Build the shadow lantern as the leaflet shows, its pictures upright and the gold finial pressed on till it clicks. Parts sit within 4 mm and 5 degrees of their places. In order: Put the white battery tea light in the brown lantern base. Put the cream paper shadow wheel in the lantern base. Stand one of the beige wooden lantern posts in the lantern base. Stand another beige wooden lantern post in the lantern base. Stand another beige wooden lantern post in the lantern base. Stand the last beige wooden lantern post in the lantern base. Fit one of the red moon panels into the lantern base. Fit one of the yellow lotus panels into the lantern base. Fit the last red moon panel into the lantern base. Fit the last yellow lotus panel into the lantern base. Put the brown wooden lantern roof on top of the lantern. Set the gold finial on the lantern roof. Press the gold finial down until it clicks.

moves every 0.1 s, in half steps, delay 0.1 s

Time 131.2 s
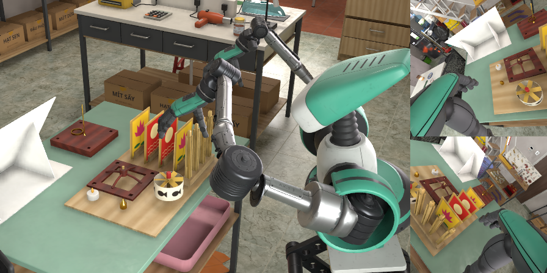C530 R525684670501600500400501508096t515488623i521606624m504606625r487607622l472604602e610693673 L495680578499600500600501492096t515512623i521394624m504394625r487393622l472396602e525657493

hold
R502494500 L502492500
R504480499e496490499 L504478499e512470496
R504460499500500502500e496474499 L504460499500500502500e519444495
R504444499e496458499 L504444499e523430494
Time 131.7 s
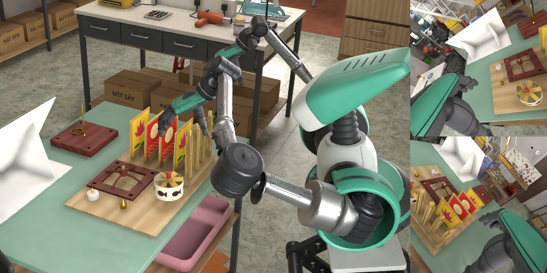C530 R525682670501600500400501508096t515488623i521606624m504606625r487607622l472604602e609692673 L495677578499600500600501492096t515512623i521394624m504394625r487393622l472396602e526655493

R506442499e498448500 L504442497e522434498
R502448500e500450500 L502448500e520440499
R498456500e502454500 L498456500e518448499
R496464501e502460500 L498464500e514456500
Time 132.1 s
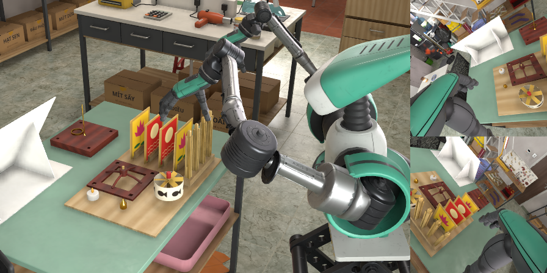C530 R526670670500600500400500508096t515488623i521606624m504606625r487607622l472604602e609682673 L496665578498600500600502492096t515512623i521394624m504394625r487393622l472396602e531641493

R498466500e502464500 L498468500e512460500
R500468500e502466498 L500470500e510462500
R500462500e502462498 L500464498e512456500
R500462500500500500500e500460498 L498462498500500500500e512452500
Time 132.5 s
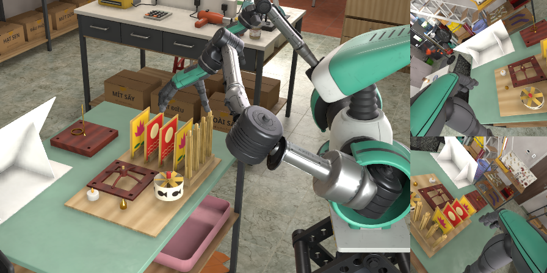C530 R525663670500600500400500508096t515488623i521606624m504606625r487607622l472604602e609674673 L496658578499600500600501492096t515512623i521394624m504394625r487393622l472396602e533633493

R498474500e497472496 L498474498e510458498
Re493490495 Le504476499
L498500500
hold
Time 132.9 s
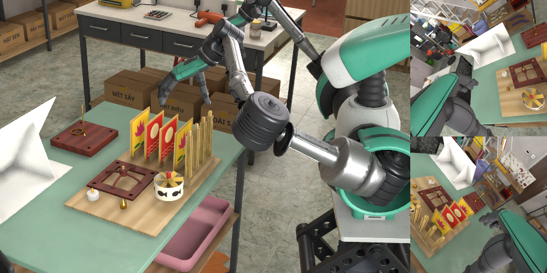C530 R525659670500600500400500508096t515488623i521606624m504606625r487607622l472604602e609668672 L495654577499600500600501492096t515512623i521394624m504394625r487393622l472396602e535625492

hold
hold
hold
B499499503
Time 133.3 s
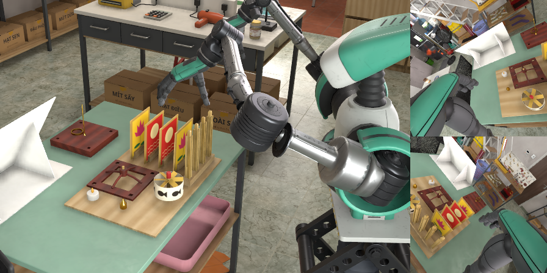C530 R525659670500600500400500508096t515488623i521606624m504606625r487607622l472604602e608669672 L495654578499600500600501492096t515512623i521394624m504394625r487393622l472396602e535625492

B497497509
B495494516
B494491523
B492487530
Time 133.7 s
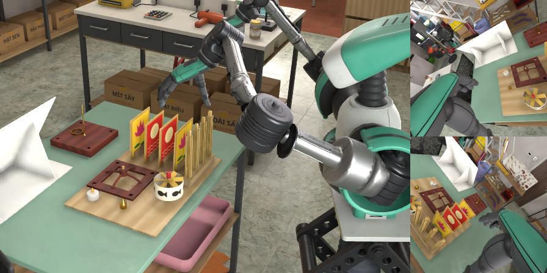C530 R522659668500600500400500505096t515488623i521606624m504606625r487607622l472604602e607669673 L495654575499600500600501495096t515512623i521394624m504394625r487393622l472396602e538625492

B490485537
B488482544
B486480551
B484477557
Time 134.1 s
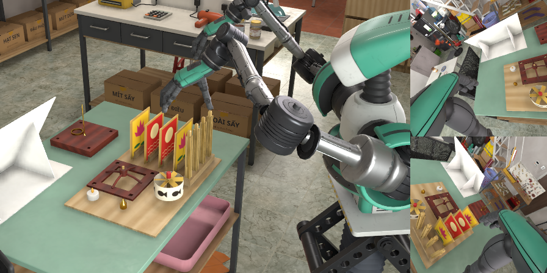C530 R514659664500600500400500494096t515488623i521606624m504606625r487607622l472604602e598669677 L497654568499600500600501506096t515512623i521394624m504394625r487393622l472396602e547625490

B483475562
B483473567
B481471572
B480469576
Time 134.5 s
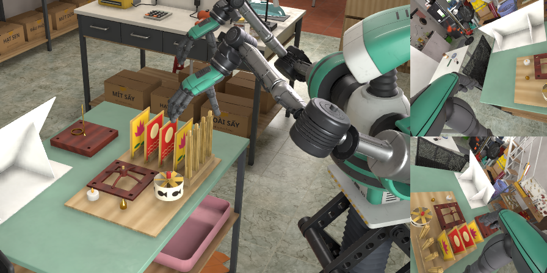C530 R502659654500600500403500476096t515488623i521606624m504606625r487607622l472604602e583669682 L503654557499600500597501524096t515512623i521394624m504394625r487393622l472396602e565625489

B479467580
B479466584
B478465586
B477464588
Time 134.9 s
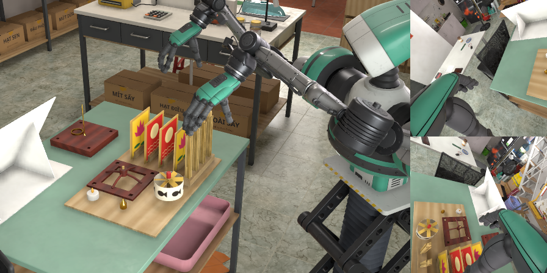C530 R489659638500600500411500454096t515488623i521606624m504606625r487607622l472604602e562669684 L512654544499600500589501545096t515512623i521394624m504394625r487393622l472396602e588625492

B477463589
B477463591
B477463591
B477463590
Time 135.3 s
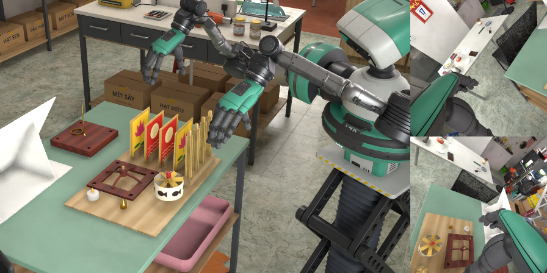C530 R479659618500600500425500433096t515488623i521606624m504606625r487607622l472604602e538669681 L525654533499600499575501566096t515512623i521394624m504394625r487393622l472396602e611625501

B477464589
B478464588
B478465586
B478466583
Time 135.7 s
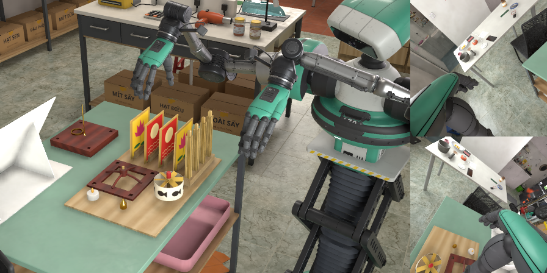C530 R475659596500600500444500417096t515488623i521606624m504606625r487607622l472604602e516669672 L541654525499600499556501583096t515512623i521394624m504394625r487393622l472396602e632625516

B479468580
B480469576
L500500498502500500500 B481471571
B482473566
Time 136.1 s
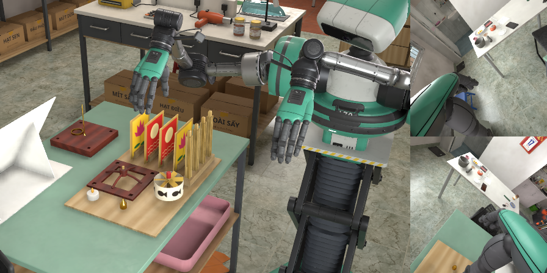C530 R476659577500600500464500407096t515488623i521606624m504606625r487607622l472604602e499669659 L556654522499600499536501593096t515512623i521394624m504394625r487393622l472396602e647625534

B484475562
B485478556
B487480550
B488483543
